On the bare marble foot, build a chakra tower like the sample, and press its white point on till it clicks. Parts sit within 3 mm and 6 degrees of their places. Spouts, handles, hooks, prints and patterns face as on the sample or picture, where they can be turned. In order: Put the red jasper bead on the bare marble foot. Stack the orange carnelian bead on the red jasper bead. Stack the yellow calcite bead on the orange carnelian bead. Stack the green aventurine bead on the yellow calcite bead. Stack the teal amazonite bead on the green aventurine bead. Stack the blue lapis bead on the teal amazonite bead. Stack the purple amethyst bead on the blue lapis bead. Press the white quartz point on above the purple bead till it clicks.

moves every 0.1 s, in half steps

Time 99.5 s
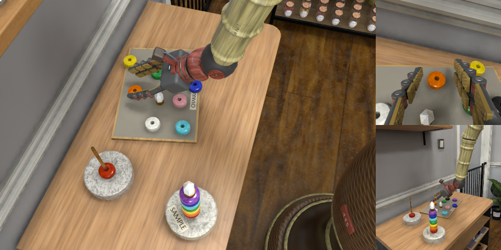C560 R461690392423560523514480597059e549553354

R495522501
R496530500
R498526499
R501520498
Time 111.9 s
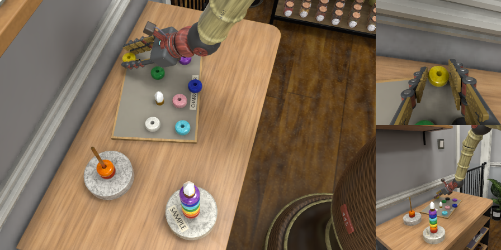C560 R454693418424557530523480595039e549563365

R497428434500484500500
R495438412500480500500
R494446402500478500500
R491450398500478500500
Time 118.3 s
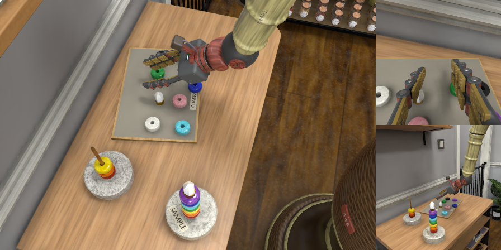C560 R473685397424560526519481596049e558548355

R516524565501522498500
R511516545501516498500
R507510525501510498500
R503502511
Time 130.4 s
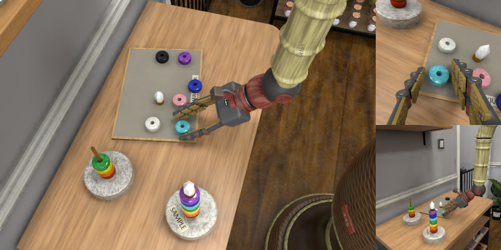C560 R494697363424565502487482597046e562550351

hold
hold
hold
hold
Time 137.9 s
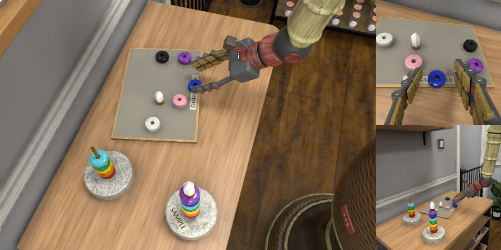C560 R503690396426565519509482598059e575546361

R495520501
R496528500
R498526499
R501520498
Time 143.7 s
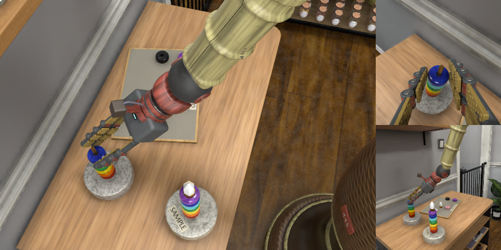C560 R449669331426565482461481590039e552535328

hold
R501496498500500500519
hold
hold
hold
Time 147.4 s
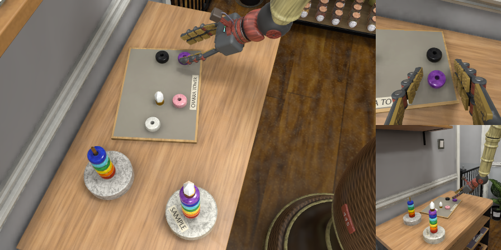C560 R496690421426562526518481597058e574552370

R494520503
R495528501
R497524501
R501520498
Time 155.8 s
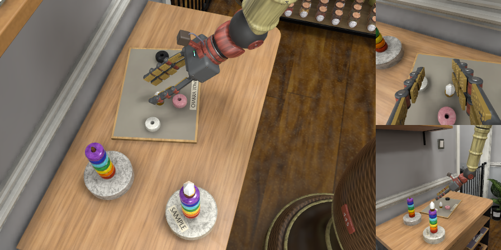C560 R476678379423563493489498599052e564541355

R518524540497512498500
R513516526498508499500
R507506511
R505500503500502500500
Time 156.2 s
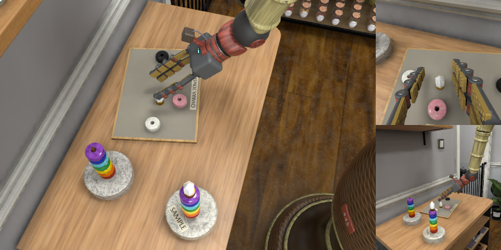C560 R478683386423564495494500600052e565545359

hold
hold
R498516499
R494534499
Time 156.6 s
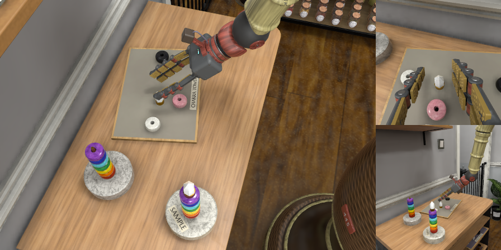C560 R478684386423564496495500600052e564545360

R497550498
R498546499
R501536498
R503522499
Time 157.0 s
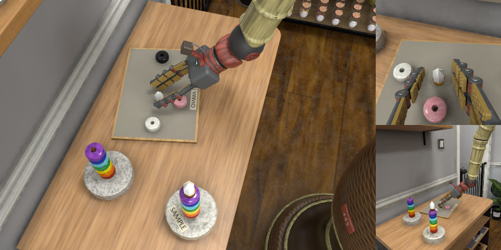C560 R477694386423564496495500600052e561554362

R504510498
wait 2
R501496498500500500460
R501496498500500500460
R501496498500500500460
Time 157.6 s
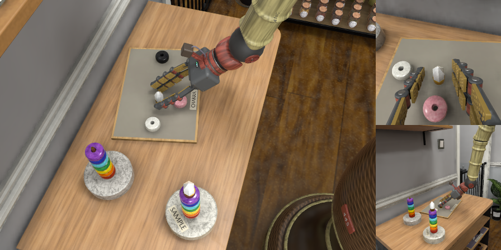C560 R477695386423564496495500600052e560555363

hold
R504496498500500500463
hold
hold
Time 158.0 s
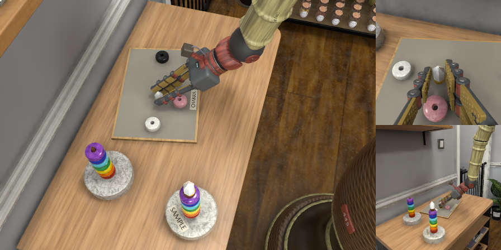C560 R477695386423564496495500600021e561555363

hold
hold
hold
R501494498
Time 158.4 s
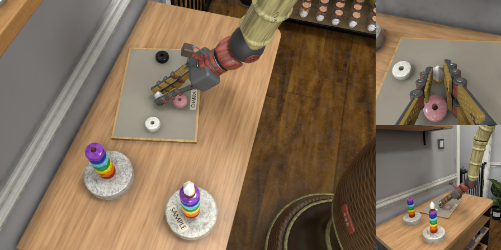C560 R477695386423564496495500600019e561555363

R501478498
R499458495500498500500
R490434478500494500500
R480424459500490500500
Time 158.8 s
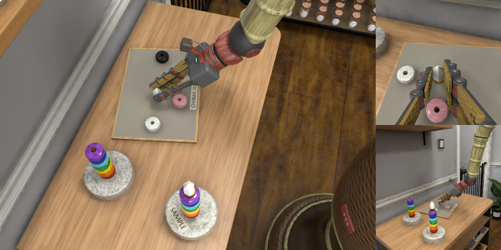C560 R477689384423564495493501600019e562549360

R468422440500488500500
R461428427500486500500
R457434422500484500500
R458434421499484502500
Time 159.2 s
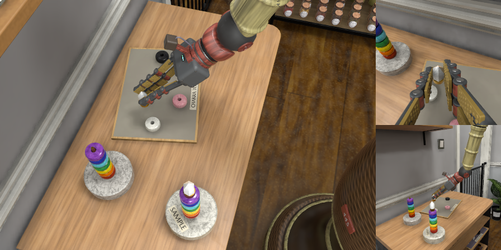C560 R469675371424564488484500599019e562538351

R458434421499484502500
R458432421499484502500
R458432421500484500500
R458434421500484500500
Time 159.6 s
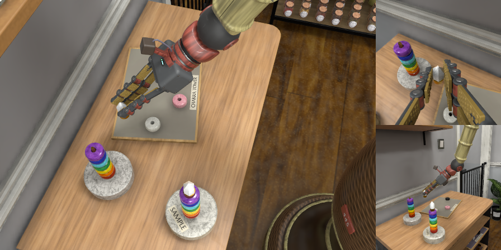C560 R460662355426564480474500597019e561530341

R458440421500484500500
R461450423499486502500
R465464429499488502500
R469474438499488502500
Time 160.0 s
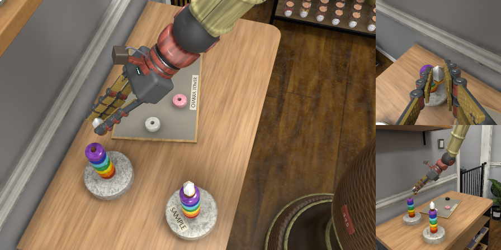C560 R452652339428564473465500594019e560525333

R478486453
R486492469500494500500
R494496483
hold
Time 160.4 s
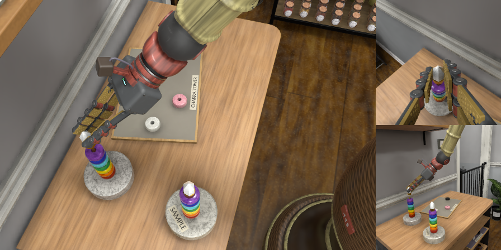C560 R448651332430564469460500592019e558525330

hold
hold
hold
R504508498502500504500
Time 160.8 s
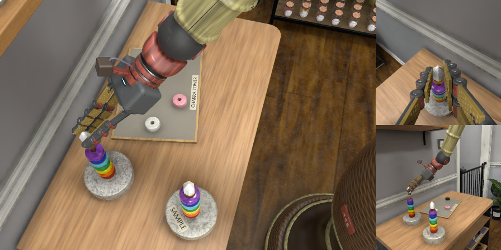C560 R448651332430564469460500592019e558525330

R504518498504500505500
R505522496
R502516497
R504516498
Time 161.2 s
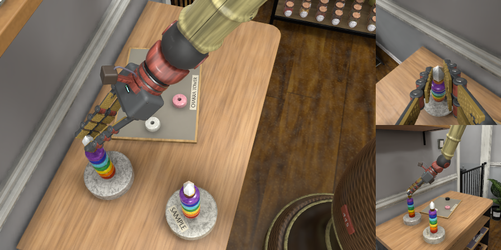C560 R448655332428563470460498592019e557528331

R503516499
R505518499
R506520497
R507528495
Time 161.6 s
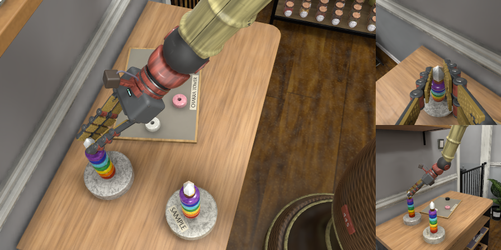C560 R448658332427562470460497592019e556530331

R507536495
R509544496
R510550494
R510552494
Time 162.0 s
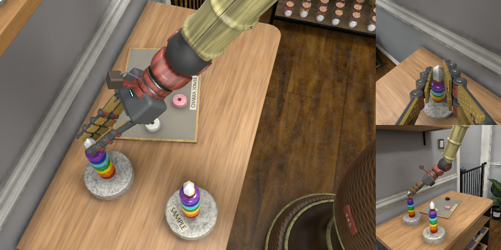C560 R449658332426560470460497592019e555532332

hold
hold
R507538495
R505524496
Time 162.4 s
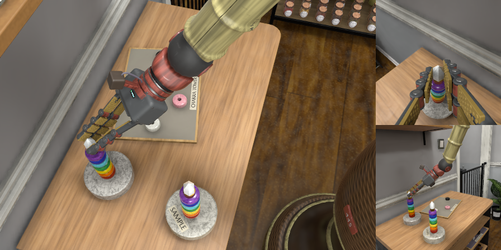C560 R449658332426560470460496592019e555532332

R504510498
R504498498
R503494499
R503492499
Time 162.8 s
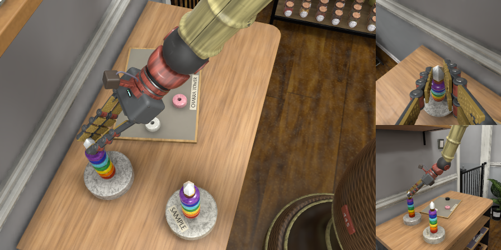C560 R448658332428563470460497592019e556530331

R503490499
hold
hold
R503490499500500500531
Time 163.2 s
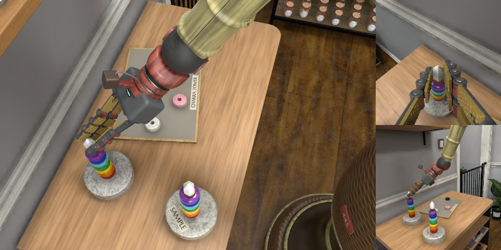C560 R448658332428563470460498592019e556530331

hold
hold
hold
hold
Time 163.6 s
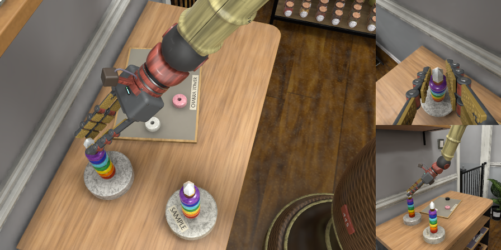C560 R448657332428563470460497592032e556529331

hold
hold
hold
hold
hold
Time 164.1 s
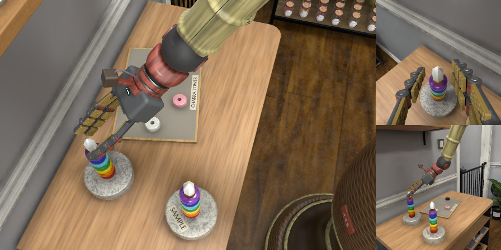C560 R448657332429563470460498592050e556529331

R511494502
R524490507
R544482516
R564472525
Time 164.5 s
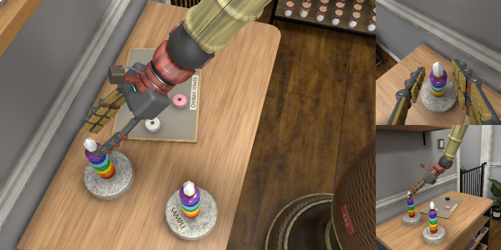C560 R452656334428563470460498592050e559527332

R575466529
R577462530
R568466525500500500500
R557470521
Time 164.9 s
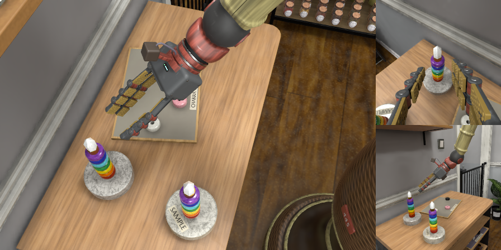C560 R466650340428563471460497592050e570520333

R542478515
R528484511
R516490504
hold
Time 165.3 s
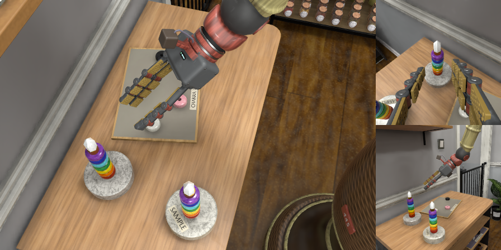C560 R473646343428563471460497592050e575517334

R504496498
hold
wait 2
R503496499
R504496500
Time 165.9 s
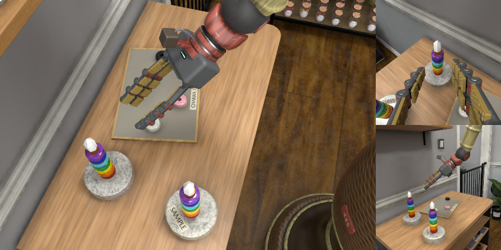C560 R473646343428563471460498592050e575517334

hold
R504496498
hold
hold
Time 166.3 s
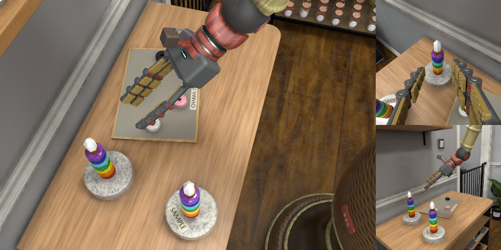C560 R474646343428563471460498592050e575517334

hold
hold
hold
hold
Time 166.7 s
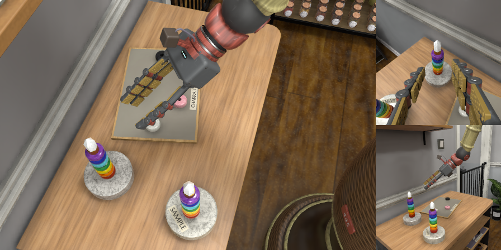C560 R474646343428563471460498592050e575517334

done
